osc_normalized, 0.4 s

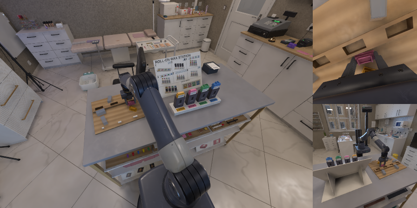R 671 117 907, 0 0 -100, -1 -100 0, 53. Base. Head -18 48. Camera 17 129 1575, 64 -21 -74, -32 -95 0

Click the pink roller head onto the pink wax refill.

[-0.009, -0.016, 0.055, 0.000, 0.000, 0.000, 0.21, 0.000, 0.000, 0.000, 0.000, 0.000]
